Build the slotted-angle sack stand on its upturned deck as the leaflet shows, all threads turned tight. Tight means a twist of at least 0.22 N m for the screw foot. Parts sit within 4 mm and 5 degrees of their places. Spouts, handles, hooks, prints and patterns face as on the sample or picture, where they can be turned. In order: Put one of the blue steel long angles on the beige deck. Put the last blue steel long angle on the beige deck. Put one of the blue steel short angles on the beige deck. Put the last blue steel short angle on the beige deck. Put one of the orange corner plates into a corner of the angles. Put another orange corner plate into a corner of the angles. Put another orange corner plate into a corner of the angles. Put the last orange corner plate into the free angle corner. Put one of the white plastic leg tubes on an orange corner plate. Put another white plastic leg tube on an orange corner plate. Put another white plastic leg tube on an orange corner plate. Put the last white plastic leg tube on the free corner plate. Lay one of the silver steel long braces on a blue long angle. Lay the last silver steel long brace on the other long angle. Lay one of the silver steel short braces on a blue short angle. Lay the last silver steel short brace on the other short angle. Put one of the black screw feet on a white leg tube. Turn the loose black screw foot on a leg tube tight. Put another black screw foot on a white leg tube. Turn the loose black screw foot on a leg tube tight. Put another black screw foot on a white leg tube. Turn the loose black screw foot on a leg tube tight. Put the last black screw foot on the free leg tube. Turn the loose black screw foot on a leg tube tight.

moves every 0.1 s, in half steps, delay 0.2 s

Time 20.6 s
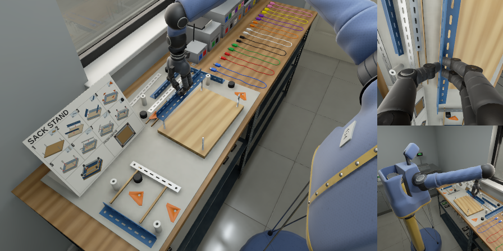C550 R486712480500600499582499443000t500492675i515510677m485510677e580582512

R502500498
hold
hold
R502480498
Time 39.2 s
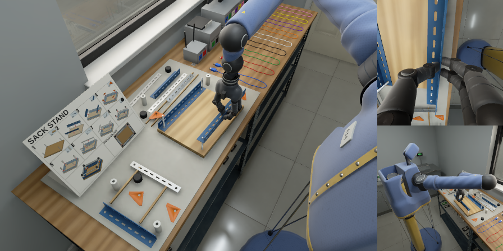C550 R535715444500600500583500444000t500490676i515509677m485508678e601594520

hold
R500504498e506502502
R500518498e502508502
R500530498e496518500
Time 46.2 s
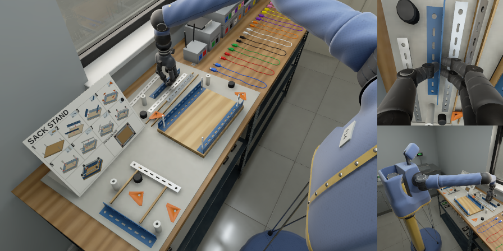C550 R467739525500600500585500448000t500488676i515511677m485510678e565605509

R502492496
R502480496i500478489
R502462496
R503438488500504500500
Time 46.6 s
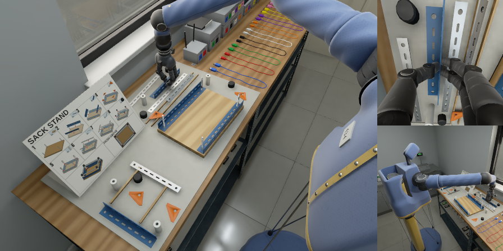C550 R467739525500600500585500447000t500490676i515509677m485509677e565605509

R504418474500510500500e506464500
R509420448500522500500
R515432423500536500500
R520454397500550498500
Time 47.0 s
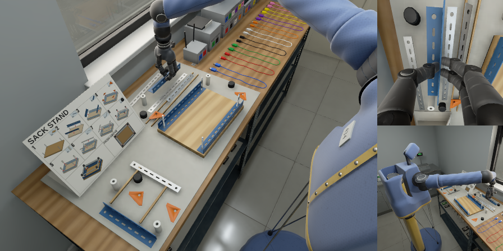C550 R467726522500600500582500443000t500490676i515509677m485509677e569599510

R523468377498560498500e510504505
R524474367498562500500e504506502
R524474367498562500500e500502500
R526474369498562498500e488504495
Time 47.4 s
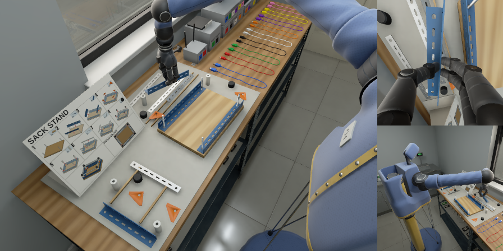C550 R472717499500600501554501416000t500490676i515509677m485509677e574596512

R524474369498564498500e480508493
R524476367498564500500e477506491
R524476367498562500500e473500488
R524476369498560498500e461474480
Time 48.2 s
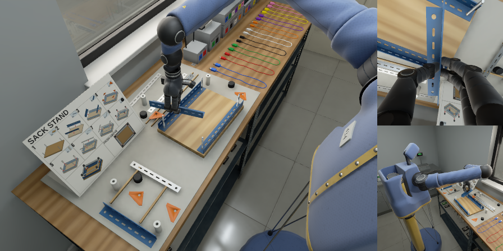C550 R483707444500600501465501406000t500490676i515509677m485509677e565589507

R511496445498526498500e477496487
R506506466498516500500
R503514482
R502510492498502500500
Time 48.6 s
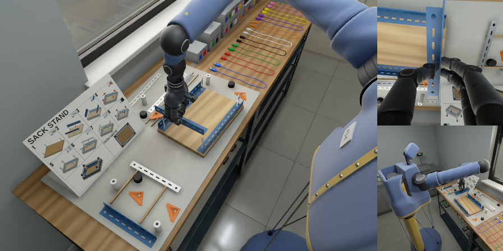C550 R486706430500600501443501418000t500490676i515509677m485509677e557581501

hold
hold
hold
hold
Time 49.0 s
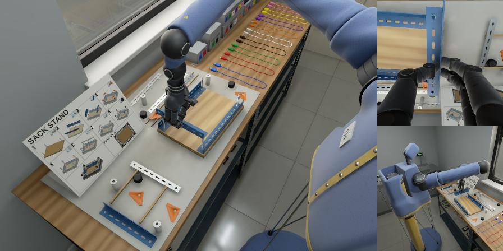C550 R486708429500600500441500419000t500490676i515509677m485509677e556583501

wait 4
R500500496
R500504494
R500506492502502500500
R500506494
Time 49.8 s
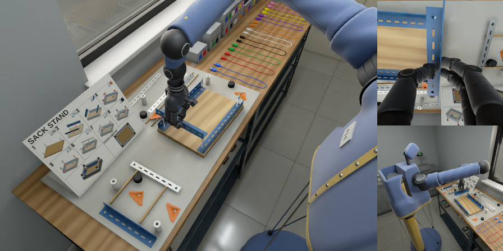C550 R486709429500600499441500419000t500490676i515509677m485509677e556584501

R500506496
R502506496
R502504496
R500504498
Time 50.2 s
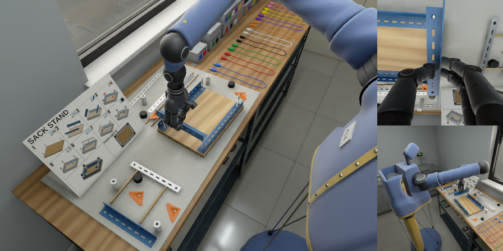C550 R485711428500600500441500419000t500490676i515509677m485509677e554585500

R500504498
R502504496
R502504496
R500504498
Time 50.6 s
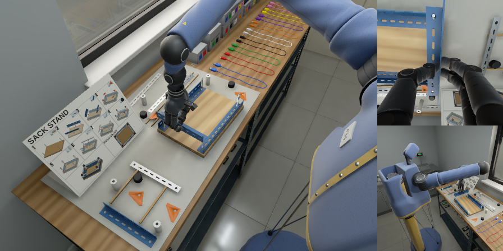C550 R485713428500600500441500419000t500490676i515509677m485509677e554586500

R500504498
R502502498
hold
hold
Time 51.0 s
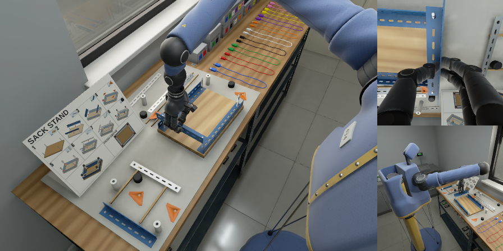C550 R485715428500600500441500419000t500490676i515509677m485509677e554588500

R500506496i500477488
R500518496
R502530498e494518500
R502536498e494520500
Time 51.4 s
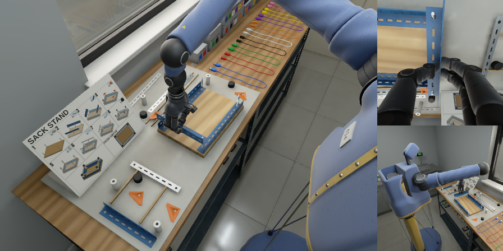C550 R485717428500600500441500419000t500490676i515509677m485509677e553588500

R502540498e490528497
R502542498e492532500
R500538498e494530500
R502534498e496528500
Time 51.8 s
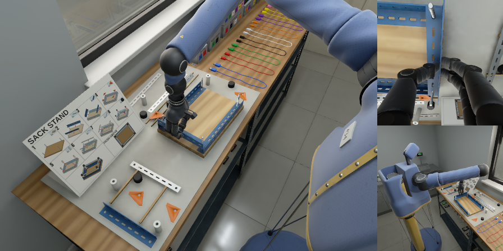C550 R485726428500600500441500419000t500490676i515508677m485509677e551593500

R500522496e496520500
R500512496e500512502
hold
R502498498
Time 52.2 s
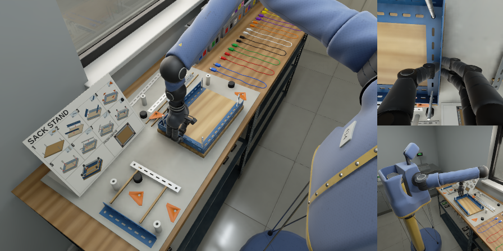C550 R485733428500600500441500419000t500490676i515508677m485509677e549598499

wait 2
R502498498t500521489i500482492m500484492
Rt500507497i500494498m500494498
Rt500499500i500501500m500501500
Rt500498500i500502500m500502500
Rt500498500i500503500m500503500
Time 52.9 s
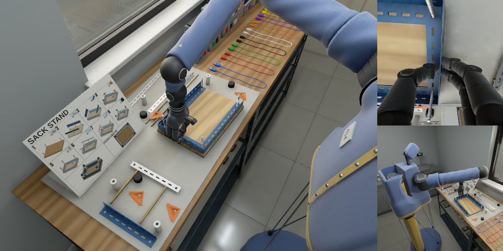C550 R485733428500600500441500419000t500490676i515509677m485509678e550598499

Rt500497500i500504500m500504500
Rt500494500i500506500m500506500
hold
hold
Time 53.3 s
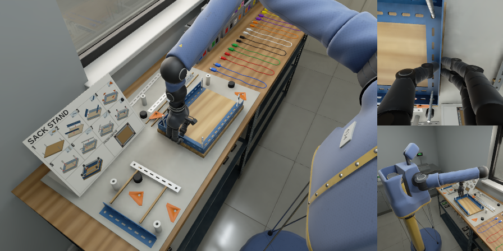C550 R485734428500600500441500419004t500486676i515512677m485512678e549598499

hold
R500496496t500496500i500505500m500505500
R500484496
R500470496
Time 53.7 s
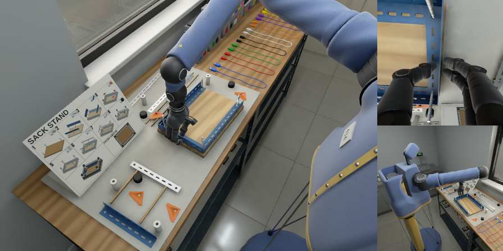C550 R485733428500600500441500419013t500481676i515516677m485517678e549598499

R497454486
R488446471
R473458448500498500500e462478470
R462476424e439484452
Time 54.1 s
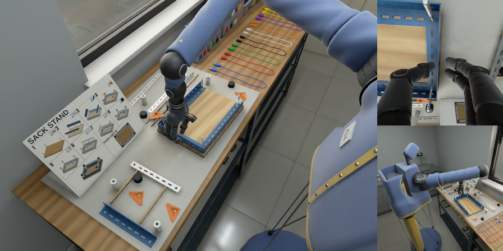C550 R485727426500600500441500419021t500478676i515521677m485521678e550595499

R452490403500498498500e421502439
R446496391500496498500e414508429
R443496384500496500500e413506419
R443496382500496502500e415508411
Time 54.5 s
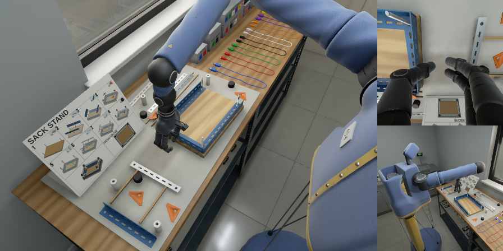C550 R476722409501600500442500418022t500477676i515521677m485522678e537592489

R443496382500496502500e423510413
R445496383e427512410
R445498383500498500500e430512404
R443496384500496502500e436512402
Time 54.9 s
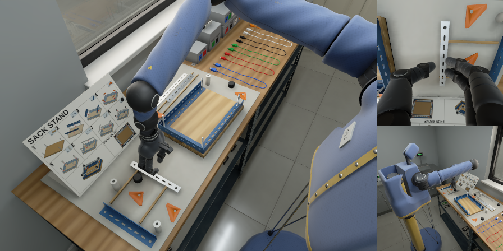C550 R463722384501600500445501417022t500477676i515521677m485522678e518593469

R443496386500496502500e442514400
R444496389500496502500e448516401
R452496399e457512409
R459498413500498502500e465508416
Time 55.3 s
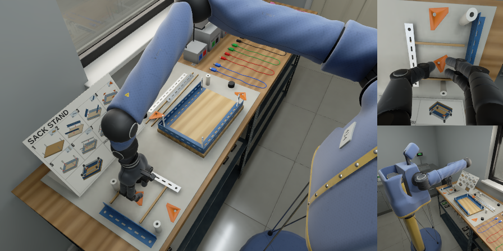C550 R450722359501600501447501415022t500477676i515521677m485522678e503595446

R468504434
R479508453498498502500
R490514473
R497516490
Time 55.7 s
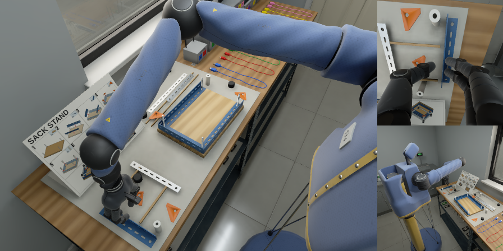C550 R441723342501600501448501415022t500477676i515521677m485522678e495596428

R502510498
R502502498
hold
hold
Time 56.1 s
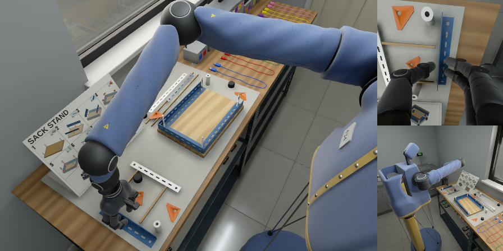C550 R440726340500600500448500414022t500477676i515521677m485522678e494599425

hold
hold
R502498500
R502500500
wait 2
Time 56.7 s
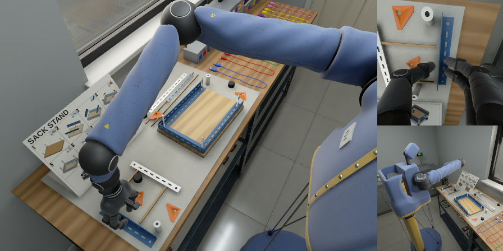C550 R440726340500600500448500414022t500477676i515521677m485522678e494599425

hold
R500512500
R500530502502500500500
R502548500
R502554498t500503500i500497500m500496500e495538488
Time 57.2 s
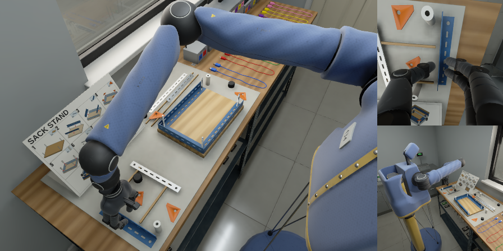C550 R440727340500600500448500414022t500477676i515521677m485522678e494600425

R502544498t500504500e496530494
R502528498t500504500i500497500m500496500e498522496
R502512500t500504500i500497500m500495500e498512496
Rt500504500i500497500
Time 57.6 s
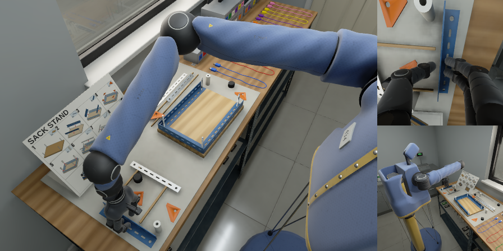C550 R440738340500600500448501414017t500480676i515519677m485519678e493607423

Rt500504500i500497500m500495500
Rt500504500i500497500m500495500
R500498498t500504500i500497500m500495500
Rt500504500i500497500m500495500
